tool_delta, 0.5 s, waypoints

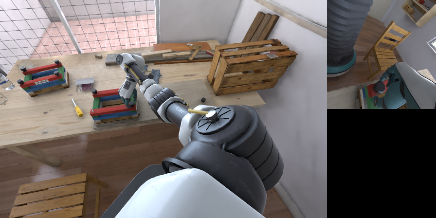R -179 634 501, 0 100 0, -52 0 -85, 25, tips 15 19 124, 16 75 126, 6 44 74, -10 41 66, -21 39 60. Base. Head -51 54. Camera 793, 0 81 59, 100 0 0

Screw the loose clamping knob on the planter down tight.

R500500500500501505492t500505500i499494499m500500499l499500500 B500500500
